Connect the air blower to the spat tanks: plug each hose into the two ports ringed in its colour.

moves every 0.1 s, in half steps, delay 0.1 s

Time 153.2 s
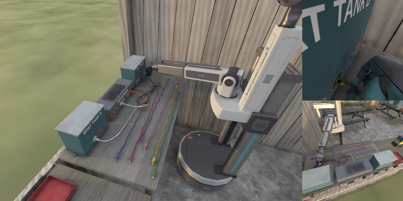C538 R483708620457590494523517596000t518536604i519560604m507532569r492528563l483531555e521656581

R489500505
Rt503513492i503485491r500501500l501500502
Rt504516490i504483488
R494502501t504518488i504481486
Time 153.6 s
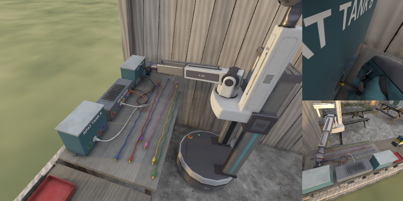C538 R482708621457590494523517596000t517536604i519560604m507532569r492529564l483531556e520656582

Rt504521486i505479484
Rt505524483i506477481
R486500502502504504500
R477500502502506510500t505524482
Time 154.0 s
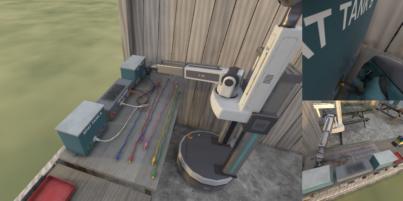C538 R482708621457590495524517596000t516536604i519559603m507532569r492529564l483531556e520657582

R471502500502504508500i506478482
R469502499503502505500
R471502498
R477504498
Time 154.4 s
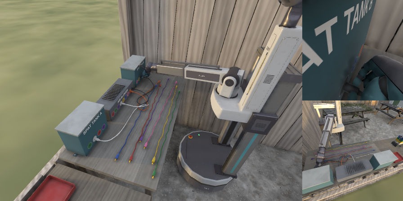C538 R479707621452588498527516595000t515536604i519559603m507532569r492529564l483531556e518658581

R480502500501498502500
R481502502
R489502501499498498500
R495502498
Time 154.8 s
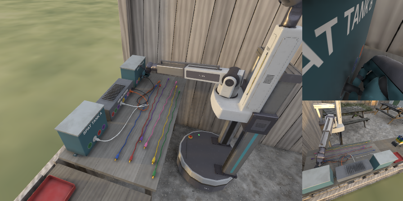C538 R479707622451587498526516595000t515536604i519559603m507532569r492529564l483531556e518658581

R495502498
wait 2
R495502498t503513492i503487493r500500499
R497500499t499500500i500501500r500500499l501500500
R498500501t500499500r499500500l499500500
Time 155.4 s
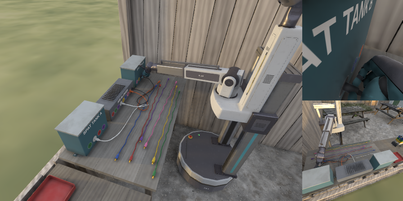C538 R479707621452588498526517595000t515536604i519560603m507532569r492529564l483531556e519658581

R500498500r499500500l499500500
R502496499t501499499i500499499r500501500l500500501
R505490497t501499499i500500499r501500500l501500500
R514478493t500494499i499503500m500500501r500500501l501500501
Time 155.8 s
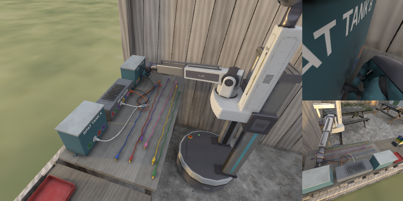C538 R479707621452588498526517595000t516534604i518562604m507532570r492529564l482531556e519657581

R521464484500498500500t501492500i499507501m500500503r500499505l500500506
R520454462500492500500i499506502m500502511r500499506l500500508
R514450436502484499500t501498500m500501507r499502509l500501510
R502464406501476497500m500500508l500501505
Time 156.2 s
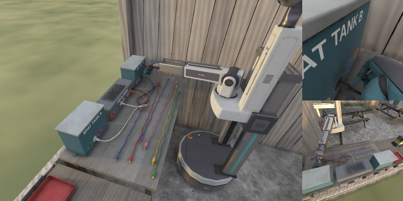C538 R483699615452588496522516596009t516527604i518568605m507533577r492528570l482531563e524651578

R488480386501470497500t501500500m500501506r499502505l500502504
R481490376502466499500r500501503l500501502
R479494375502464499500m499501503l500501502
R480498377502464499500m499501503l500500502
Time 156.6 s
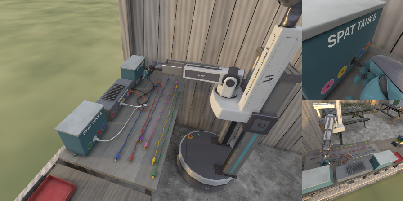C538 R482695595455589489504515599009t517527604i517568605m507534583r491531577l482532568e528646561

R481500374502462499500l500500503
R480500372500458500500m500501502
R480500377500458500500m500502501
R479500375502458499500
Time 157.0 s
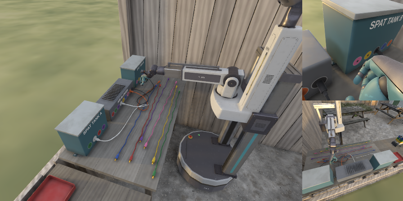C538 R478694565461589477473513596010t518527604i518569605m506535586r491531578l482532570e530646543

R479500375502458499500m500501501
R481500374502456499500
R479500375501456502500
R478500373501458502500
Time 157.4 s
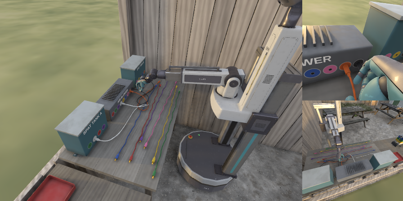C538 R474694538470590469446511583011t518527604i518569605m506536587r492531578l482532570e531646528

R479500375500458500500
R479500375500458500500
R478500378501460502500
R477500376501462502500
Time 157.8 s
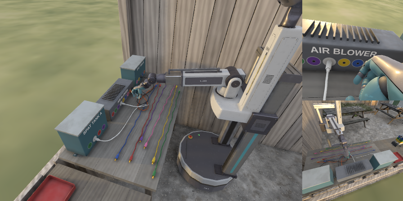C538 R470694511480591463424509564011t518527604i518569605m506536587r492531578l482532570e528646513

R479500375501462502500
R478500373501462502500
R478500373501464502500
R479500375500468500500
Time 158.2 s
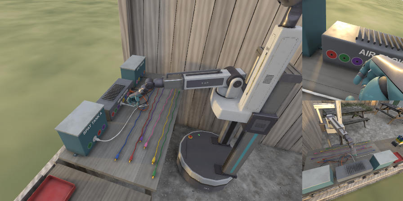C538 R466694484489591460409507541011t518527604i518569605m506536587r492531578l482532570e524646498

R479500375498474501500
R478500373498484501500
R478500373
R481502374498498501500
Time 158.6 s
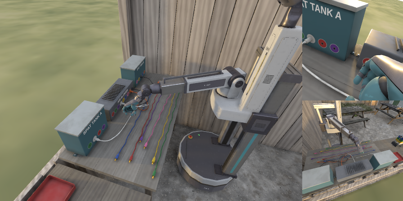C538 R462694458495591460404507527011t518527604i518569605m506536587r492531578l482532570e517646480

R481504374
R481506376
R481508374
R481514376
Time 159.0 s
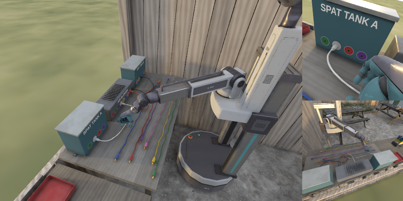C538 R458695431495591459404507526011t518527604i518569605m506536587r492531578l482532570e512647457

R481520379
R485532397
R487540420
R491540447
